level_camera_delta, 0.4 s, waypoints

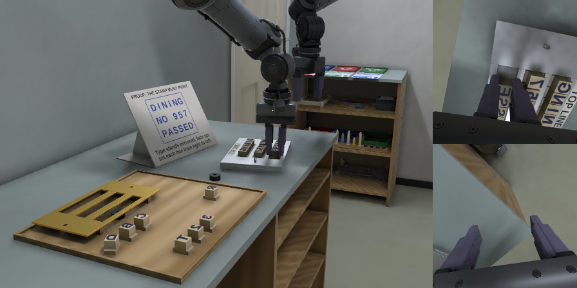R 287 269 1472, 0 100 0, 87 0 48, 74. L 148 347 1142, 0 100 0, -97 0 24, 20. Base. Camera 382, 0 28 96, 100 1 0

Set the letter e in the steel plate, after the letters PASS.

R500500500 L500500500500500500515 B500500500
